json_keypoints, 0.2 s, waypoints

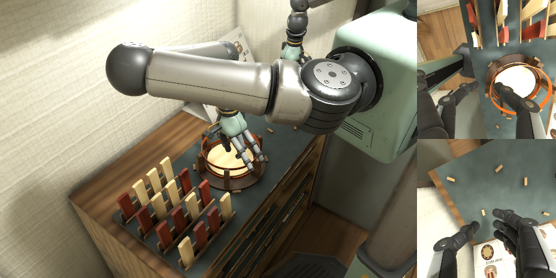R 562 -261 199, 0 0 -100, 3 100 0, 24, tips 0 -22 145, 23 20 146, 0 20 146, -23 20 146. L 343 221 235, -11 0 -99, 99 5 -11, 27, tips 0 23 145, 23 -103 129, 0 -21 147, -23 -102 129. Base. Camera -204 664 951, 61 -40 -68, -59 -81 -5
{"right": {"points": [562.1, -261.7, 318.9, 561.8, -283.2, 198.8, 563.0, -239.2, 198.9], "thumb": [0.0, -21.9, 144.5], "index": [23.0, 19.7, 146.3], "middle": [0.0, 19.8, 146.5], "ring": [-23.0, 19.9, 146.2]}, "left": {"points": [356.9, 221.1, 354.1, 366.3, 222.1, 232.2, 320.2, 219.8, 237.5], "thumb": [0.0, 23.1, 144.9], "index": [23.0, -102.7, 128.9], "middle": [0.0, -21.2, 147.0], "ring": [-23.0, -102.1, 129.1]}, "base": [0.0, 0.0, 0.000]}

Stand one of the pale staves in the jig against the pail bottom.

{"right": {"points": [562.5, -260.0, 319.1, 562.1, -281.8, 199.1, 563.3, -237.6, 199.2], "thumb": [0.0, -22.1, 144.5], "index": [23.0, 19.9, 146.2], "middle": [0.0, 20.2, 146.4], "ring": [-23.0, 20.1, 146.2]}, "left": {"points": [357.4, 222.8, 353.6, 366.4, 223.7, 231.8, 320.8, 221.4, 237.1], "thumb": [0.0, 23.2, 145.0], "index": [23.0, -102.8, 128.8], "middle": [0.0, -21.0, 147.4], "ring": [-23.0, -102.8, 128.4]}, "base": [0.3, 4.2, 0.102]}
